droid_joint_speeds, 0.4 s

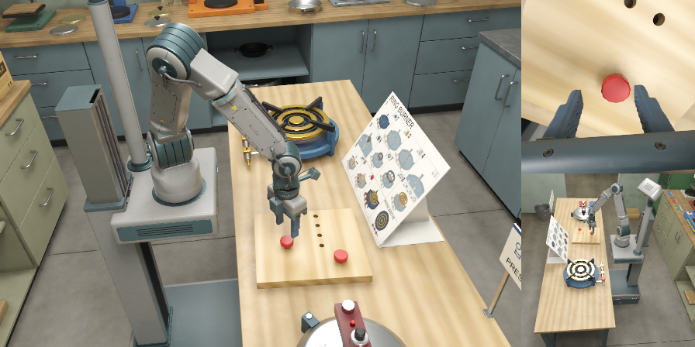R joints 72 26 44 132 -32 34 -34, 364 -202 91, 0 1 -100, 51 -86 0, 54. Torso joints 557. Base. Camera 258 -1050 922, 4 80 -60, 100 -9 -5

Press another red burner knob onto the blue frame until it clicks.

[0.03, 0.02, -0.02, -0.02, -0.01, 0.00, -0.05, 0.50, 0.000, 0.000, 0.000, 0.000]
